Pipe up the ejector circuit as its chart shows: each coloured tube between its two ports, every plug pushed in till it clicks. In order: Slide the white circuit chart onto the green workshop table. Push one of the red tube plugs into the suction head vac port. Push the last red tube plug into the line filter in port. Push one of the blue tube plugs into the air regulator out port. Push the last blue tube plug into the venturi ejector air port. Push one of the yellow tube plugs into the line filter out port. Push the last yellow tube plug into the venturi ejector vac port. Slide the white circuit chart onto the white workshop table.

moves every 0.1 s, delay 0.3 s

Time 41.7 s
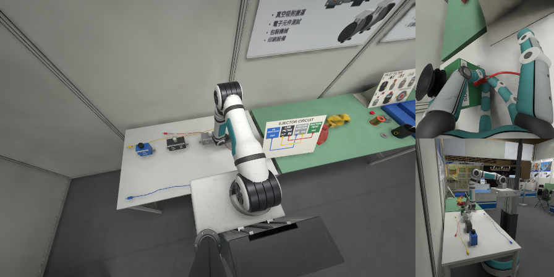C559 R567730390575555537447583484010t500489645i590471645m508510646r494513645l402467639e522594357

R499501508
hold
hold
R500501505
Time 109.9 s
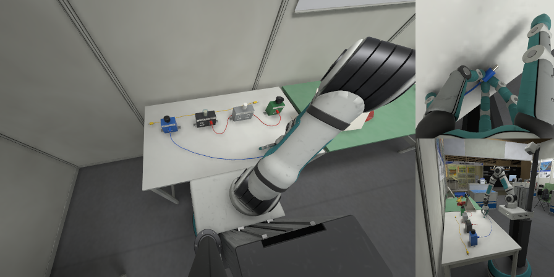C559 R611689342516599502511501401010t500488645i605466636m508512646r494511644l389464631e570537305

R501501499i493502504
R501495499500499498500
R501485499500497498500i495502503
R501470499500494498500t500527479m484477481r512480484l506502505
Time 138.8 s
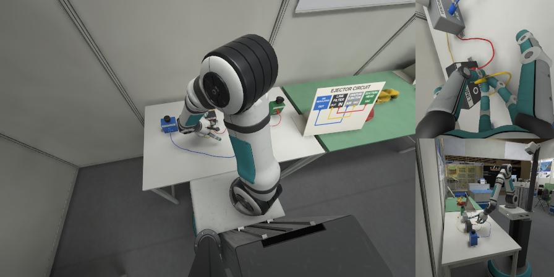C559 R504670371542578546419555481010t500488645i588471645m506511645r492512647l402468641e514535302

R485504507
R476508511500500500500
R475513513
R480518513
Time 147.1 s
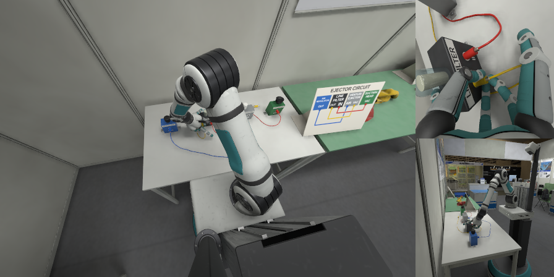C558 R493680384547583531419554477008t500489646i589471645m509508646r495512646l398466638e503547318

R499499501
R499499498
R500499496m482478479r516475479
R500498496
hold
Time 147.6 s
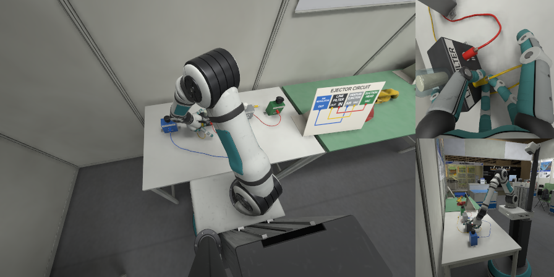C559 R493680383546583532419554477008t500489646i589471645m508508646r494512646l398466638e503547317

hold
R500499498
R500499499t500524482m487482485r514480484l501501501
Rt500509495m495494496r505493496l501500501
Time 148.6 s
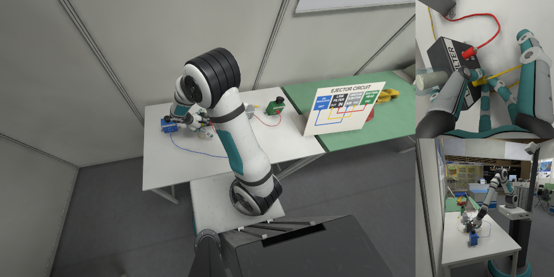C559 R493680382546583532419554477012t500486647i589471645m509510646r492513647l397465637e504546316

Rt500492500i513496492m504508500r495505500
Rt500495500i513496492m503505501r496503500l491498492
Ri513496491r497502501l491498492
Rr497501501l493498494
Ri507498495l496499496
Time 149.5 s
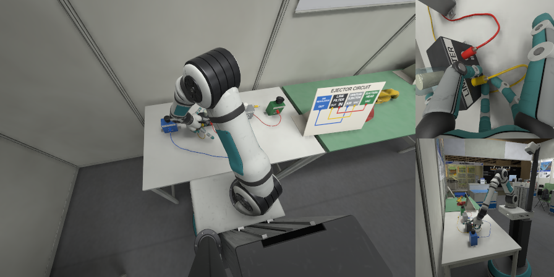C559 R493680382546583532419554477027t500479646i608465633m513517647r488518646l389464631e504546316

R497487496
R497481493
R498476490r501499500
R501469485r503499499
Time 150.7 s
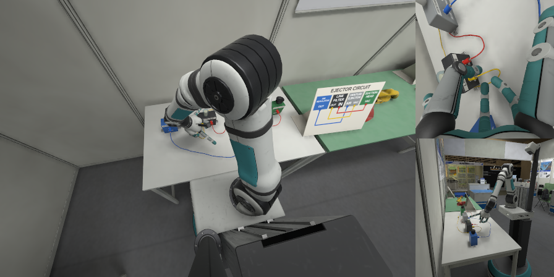C559 R494662363546583532419554477027t500479646i613463629m513517647r488517646l387463629e514533298

hold
hold
hold
R501500500
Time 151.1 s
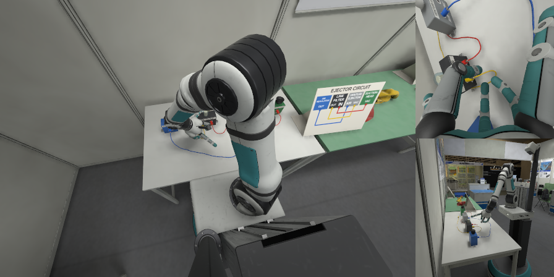C559 R495663361546583532419554477027t500479646i613463629m513517647r488517646l387463629e515533297

hold
R501500499
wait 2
B500501500
B502509500
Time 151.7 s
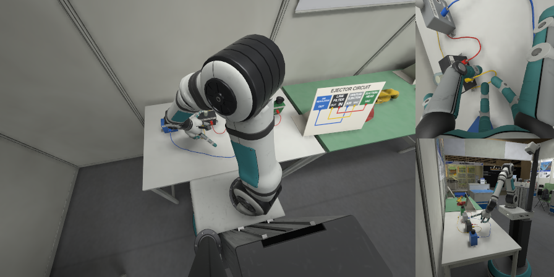C559 R495663361546583532419554477027t500479646i613463629m513517647r488517646l387463629e514533297

B505523499
B508538499
B510547499
B511550499
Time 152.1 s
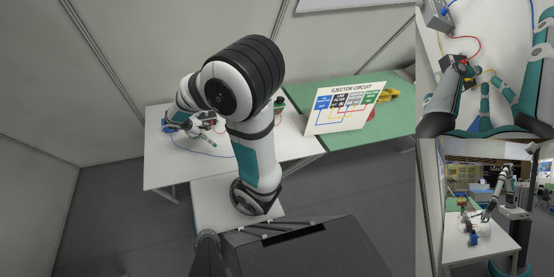C559 R494663361546583532419553477027t500479646i613463629m513517647r488517646l387463629e514533297

B510545498
B508534499
B504518500
hold
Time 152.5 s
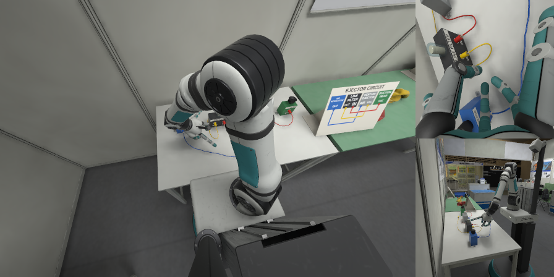C559 R495663361546583532419554477027t500479646i613463629m513517647r488517646l387463629e518533297

hold
hold
hold
hold
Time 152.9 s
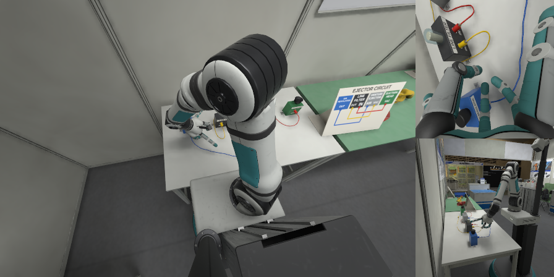C559 R496663361546583532419554477027t500479646i613463629m513517647r488517646l387463629e515532297

hold
hold
hold
R501498499500503500500
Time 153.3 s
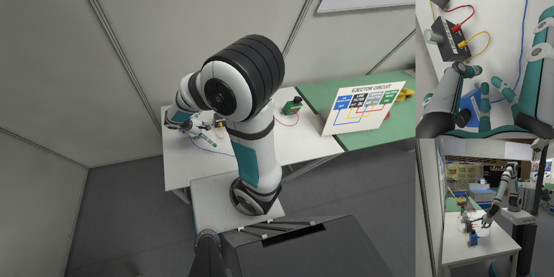C559 R495663361546583532419554477027t500479646i613463629m513517647r488517646l387463629e515533297

R501497500500506501500
R500496500499510502500
R501494500499515502500
R502493501499517502500
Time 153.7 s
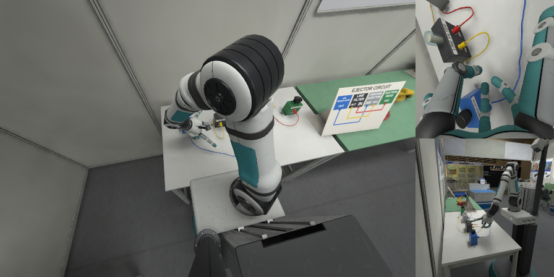C559 R495663361547583530418554479027t500479646i613463629m513517647r488517646l387463629e514533297

R502493502499518502500
R503493502499519502500
R504493502499518502500
R506494503499518502500
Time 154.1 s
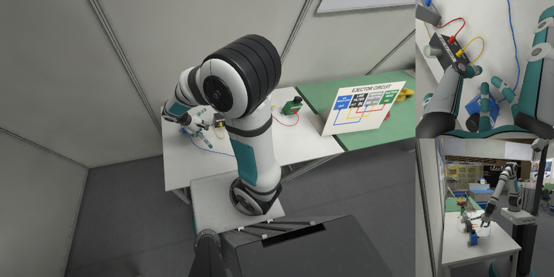C559 R495660361550585518414551498027t500479646i613463629m513517647r488517646l387463629e514534299

R507495503500518503500
R508495504500518503500
R509494505500518502500
R510495506500519502500
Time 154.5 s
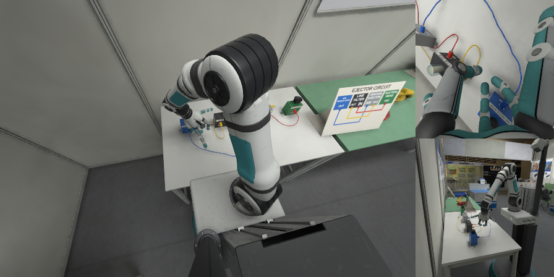C559 R497658362550587502415548522027t500479646i613463629m513517647r488517646l387463629e514535303

R512496507500519502500
R514497508500518503500
R515497508500518503500
R517497509501518502500
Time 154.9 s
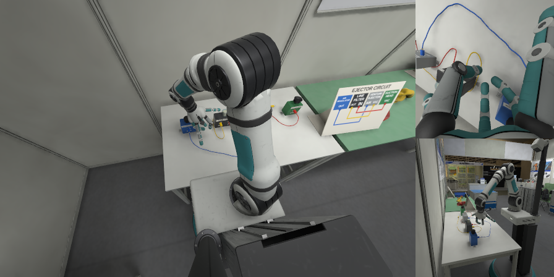C559 R500656364545588489423545546027t500479646i613463629m513517647r488517646l387463629e516535306

R518498510501518502500
R520498511501518502500
R522499512501518502500
R522499513502518502500
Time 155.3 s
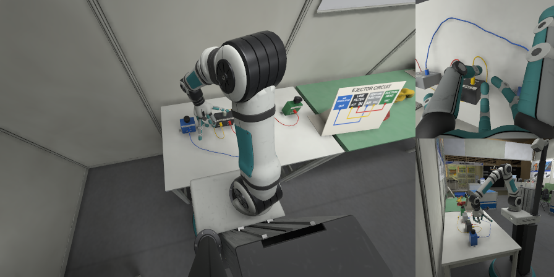C559 R505655368538590479436543564027t500479646i613463629m513517647r488517646l387463629e520536310

R522499513502518502500
R522499512501518503500
R521499512501518503500
R522499512502518502500
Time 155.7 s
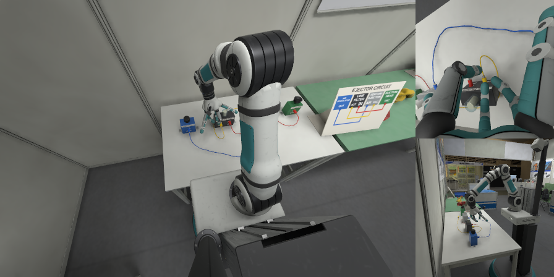C559 R515655374527592470458539582027t500479646i613463629m513517647r488517646l387463629e525537314

R522499512502518501500
R522499512502518501500
R522500512502518502500
R522500512502518502500
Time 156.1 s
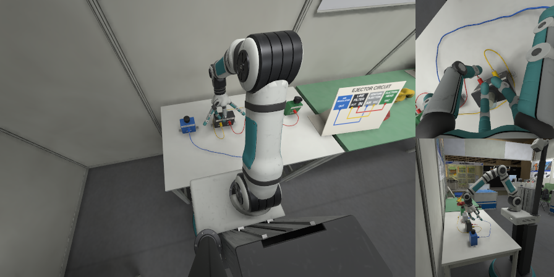C559 R524655379514593466481536591027t500479646i613463629m513517647r488517646l387463629e531538318

R522499512502518501500
R521499512502518501500
R521499511503518501500
R522499511503518500500
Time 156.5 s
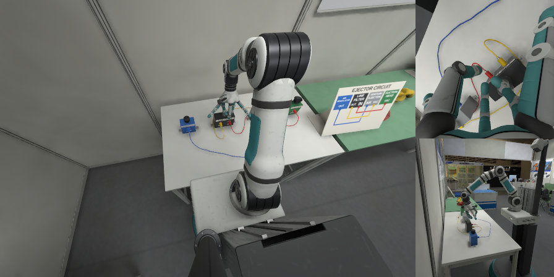C559 R533655385502594466507534594027t500479646i613463629m513517647r488517646l387463629e537540321

R522499511503518500500
R521500511502519500500
R521499512502519500500
R521499512503518499500
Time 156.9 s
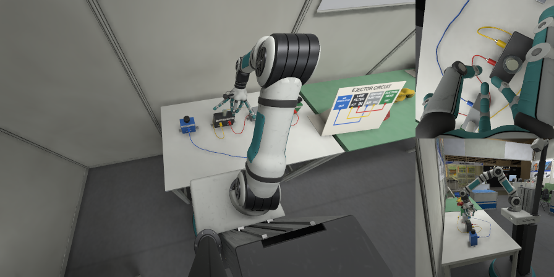C559 R542655391492595470533531589027t500479646i613463629m513517647r488517646l387463629e542541323

R521499511503518499500
R520499511503518499500
R520499511503518499500
R520499511503518499500
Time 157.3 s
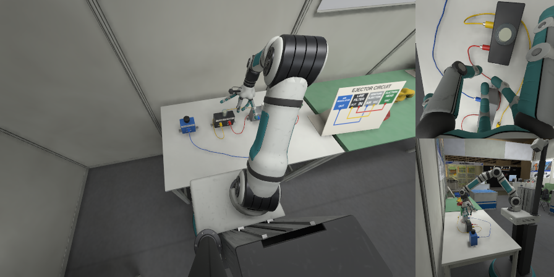C559 R551655397485596477558527577027t500479646i613463629m513517647r488517646l387463629e547542324

R521499511503518500500
R521499511503518499500
R520500511503518499500
R519499511502518499500
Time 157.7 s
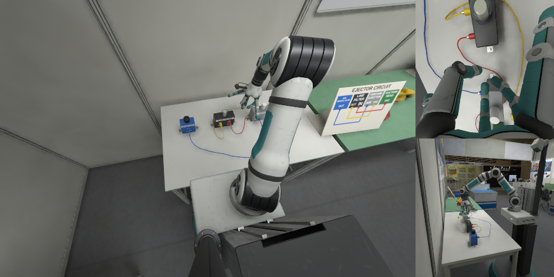C559 R560655402480597486577524559027t500479646i613463629m513517647r488517646l387463629e552543325

R520499512502518498500
R521499512502518498500
R520499511502518498500
R520499511502518498500
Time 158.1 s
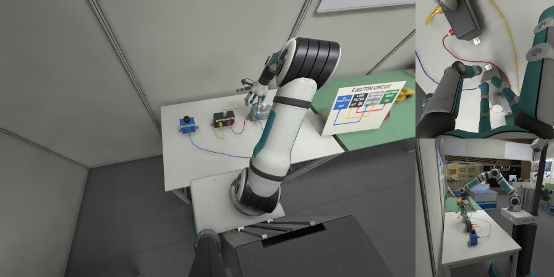C559 R569655408479598495591521535027t500479646i613463629m513517647r488517646l387463629e556545326

R519499511502518498500
R519499511502519498500
R520499511502519498500
R520499512501518497500
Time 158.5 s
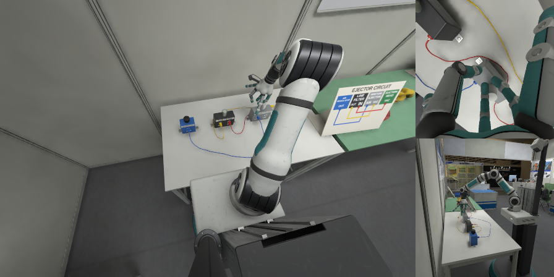C559 R578655414481598503598518509027t500479646i613463629m513517647r488517646l387463629e559546327

R519499512500518497500
R519499511501518497500
R520499511501518497500
R520499511501518497500
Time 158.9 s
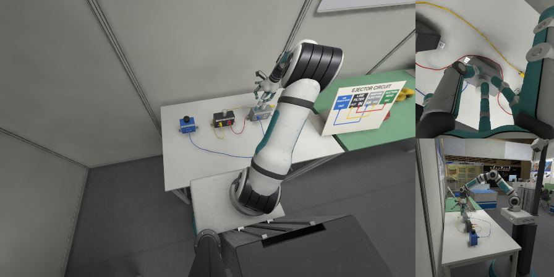C559 R587655420487599509597515481027t500479646i613463629m513517647r488517646l387463629e562549328

R519499512501518497500
R518499512500518497500
R518499511500518497500
R518501511501518497500
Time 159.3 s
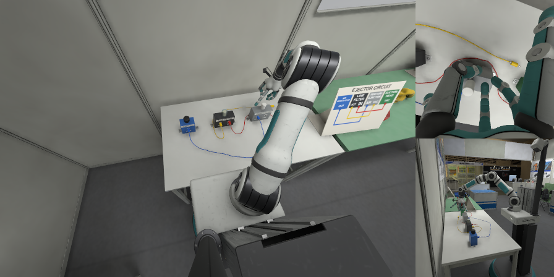C559 R596655425494599512588511454027t500479646i613463629m513517647r488517646l387463629e564552331

R517503510501518497500
R515505509500518497500
R514507508500518497500
R512510507500518497500
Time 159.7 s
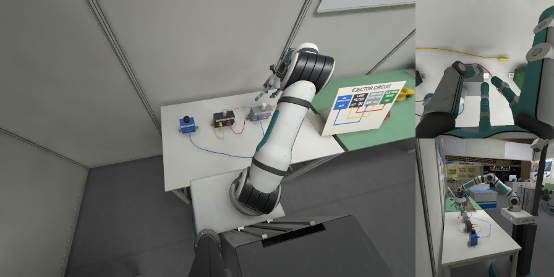C559 R604656431501599513572508431027t500479646i613463629m513517647r488517646l387463629e566556334

R510512506500518497500
R508515505499518497500
R507517504499519498500
R505520503499519498500
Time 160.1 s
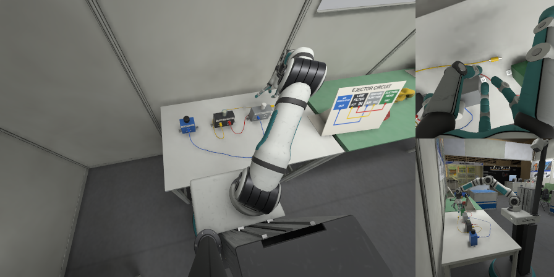C559 R611660435508599511550505414027t500479646i613463629m513517647r488517646l387463629e568563339

R503523502499518497500
R501525501499517497500
R500525500499515498500
R499518499499512499500
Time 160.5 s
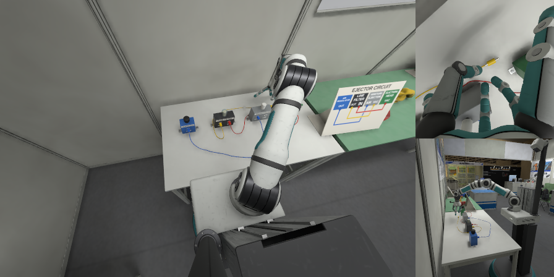C559 R614669437514599505523502403027t500479646i613463629m513517647r488517646l387463629e569571344

R499511499500507499500
R500504499500503499500
R500501498500501500500
hold
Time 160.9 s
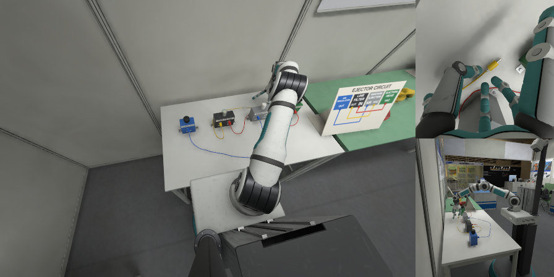C559 R614679437517599500502500400027t500479646i613463629m513517647r488517646l387463629e569579348

R499498499
hold
hold
hold
R498498498
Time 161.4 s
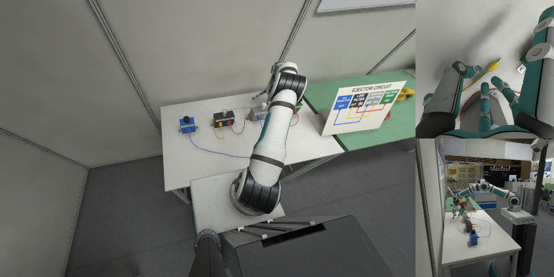C559 R614680437517598500500500400027t500479646i613463629m513517647r488517646l387463629e569580348

hold
hold
hold
R504503497
R509507495
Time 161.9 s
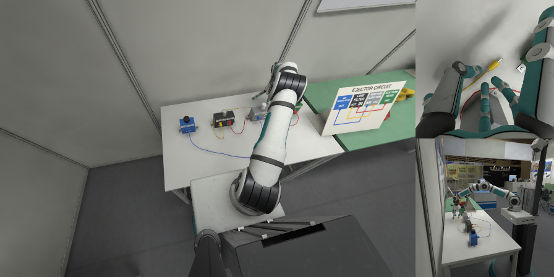C559 R614679437517598500501500400027t500479646i613463629m513517647r488517646l387463629e569579348

R511510494
R509511495
R506511496
R503511497
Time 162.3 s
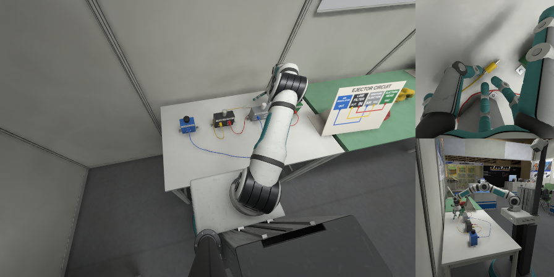C559 R616682436517598500501500400027t500479646i613463629m513517647r488517646l387463629e570580348

R500510498
R499508499
R499504499
R500503499
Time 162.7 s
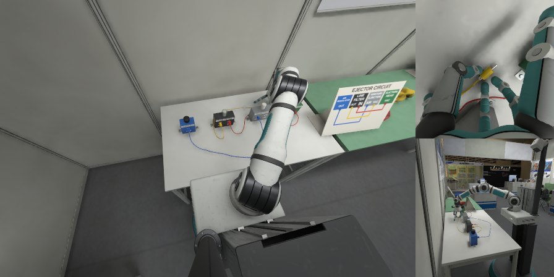C559 R619687435517599500501500400027t500479646i613463629m513517647r488517646l387463629e572583349

Rt500501500m499499500r498500501
Rt500504500m497496500r500497501
hold
Rt500504501m497496500r500498502
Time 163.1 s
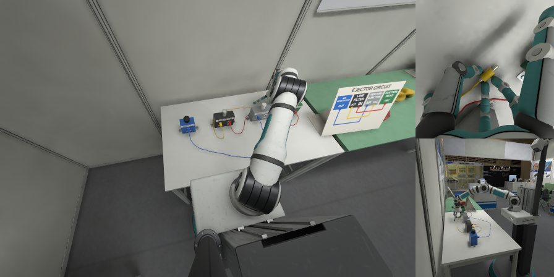C559 R619688435517599500501500400026t500479646i613463629m513517647r489516645l387463629e572584349

Rt500504501m497496500r501498502
Rt500504500m497496500r501498501
Rt500501500m499499500r502497501
Rt500508496m496494496r502496498l501500501
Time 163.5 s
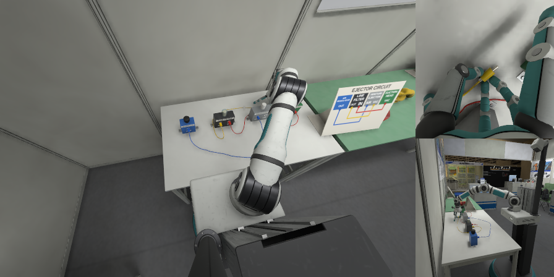C559 R619688435517599500501500400017t500483647i613463629m510513647r491513646l387463629e572584349

Rt500520487i497501503m489485488r508487490l505502504
Rt500531477i494502505m484478480r514480482l506502505
Rt500532475i493503506m483477479r515478480l506502505
Ri494502505
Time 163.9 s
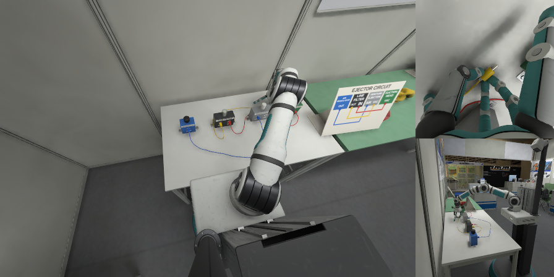C559 R619688435517598500501500400012t500485647i613463629m508511647r493511646l387463629e572584349

Rt500530476i494502505l506502505
Ri494502505
Ri494502504
R500500498
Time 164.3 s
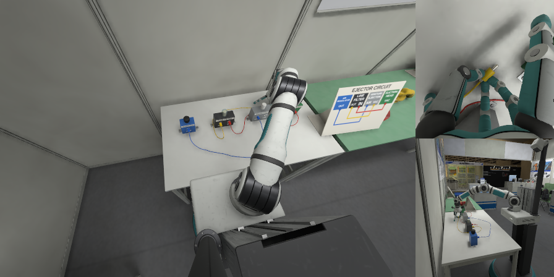C559 R619688435517599501501501400009t500487646i605466636m507510646r494510645l389464630e572584349

R500494498500499499500
R500485498501497499500i496501502l506502505
R500469498502494499500t500528479i495502503m485478482r512480484l506502505
R499455498503491499500t500523484i494502503m488482486r510484488l506502505
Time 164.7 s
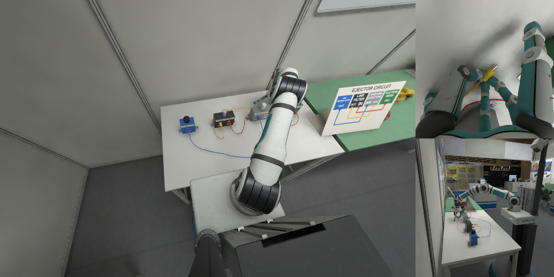C559 R619688435517599501501501400009t500487645i598468641m508510646r494510645l390464631e572584349

R496448497504488500500t500521485m488483487r509485488l506502504
R491448496505487500500t500523484i496501502m487482486r510483488l506502504
R478455495505486500500t500526481i497501501m486480483r511481485l507502504
R464465492505484501500t500529478m484478481r513479483l507502504
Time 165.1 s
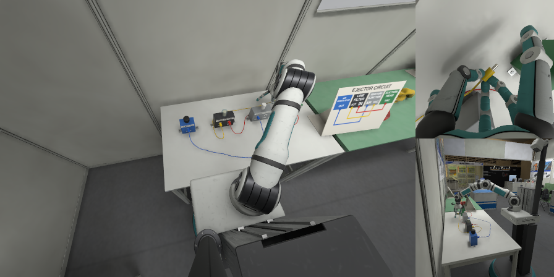C559 R618674435517598506512504401010t500487646i593470644m508510646r494510645l397467638e571574345

R454479490505484502500t500526481i498501501m486480483r511481485l507502504
R449491489505486502500t500528478i499500500m484478480r513479482l506502503
R448497490505487502500t500529476m483477479r513478481l505501502
R448498490504487502500
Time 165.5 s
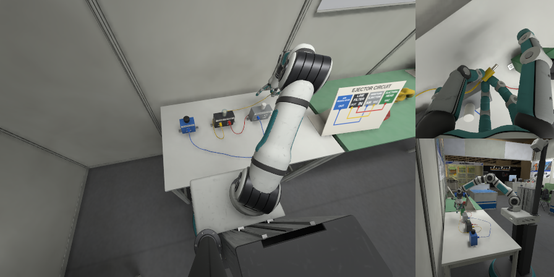C559 R607656433514597518535513407009t500487646i589471645m508510646r494510645l406469642e565557335

R448499489504487502500t500529477i501500500
R448499488505487502500
R449499486505486502500
R451499482504485503500
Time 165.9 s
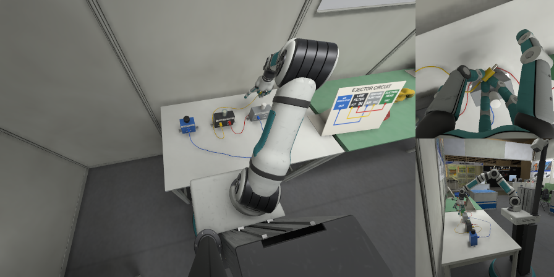C559 R583655429507596527553520417009t500487645i588471645m508510646r494510645l411471645e556546327

R460500472505484503500
R471500462505484504500
R487499453504484504500
R502499449504485504500
